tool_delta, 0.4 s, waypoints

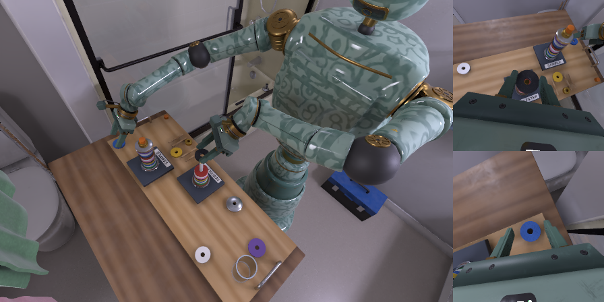R -365 705 551, -45 85 -28, -52 0 85, 62. L -16 552 395, -65 74 -17, -22 3 97, 44. Base. Camera 1597, 9 80 59, 99 -11 0

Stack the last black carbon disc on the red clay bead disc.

R491500518 L495501508500500500494 B500500500
